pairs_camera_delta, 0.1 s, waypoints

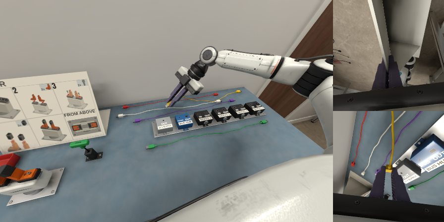R 20 -43 562, -56 63 53, 55 77 -34, 15. L -561 609 137, 53 61 58, -37 -45 81, 3. Base. Head -20 46. Camera 1332, 0 -70 -72

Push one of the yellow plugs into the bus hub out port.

R: position x=+15 y=+4 z=-11 rotation rx=+6.0 ry=-0.7 rz=-6.9 grip=-15 | L: position x=+1 y=-1 z=-1 rotation rx=-0.1 ry=-0.1 rz=-0.2 grip=-2 | base forward=+0 left=+0 turn_left=+0.0 | head pan=+0.1 tilt=-0.1
